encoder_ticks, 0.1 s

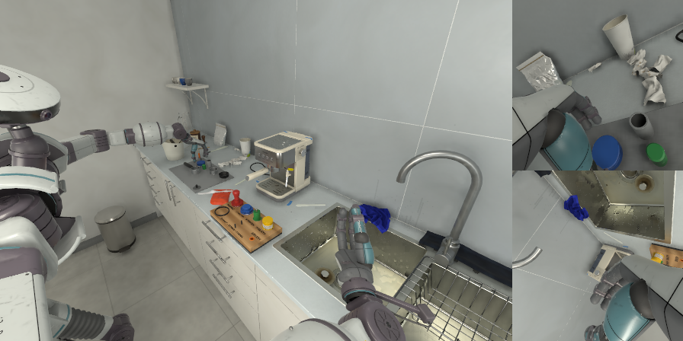R joints 115 91 -111 89 25 54 -117, 682 -589 325, 52 49 70, 47 53 -71, 36, tips 21 30 153, 34 86 155, 9 86 155. L joints 92 65 -74 73 64 -52 32, 835 624 62, 0 0 -100, -95 -30 1, 80, tips 21 -8 153, 34 -108 155, 9 -108 154. Torso joints 487. Base. Camera 217 -812 696, 55 71 -45, 77 -63 -5
3356,3088,784,3062,2332,2659,719,36,21,30,153,34,86,155,9,86,155,3092,2789,1201,2882,2781,1457,2411,80,21,-8,153,34,-108,155,9,-108,154,487,0,0,2048

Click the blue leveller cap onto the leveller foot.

3356,3088,784,3063,2332,2659,719,36,21,30,153,34,86,155,9,86,155,3089,2788,1199,2881,2769,1460,2418,80,21,-8,153,34,-108,155,9,-109,154,487,0,0,2048
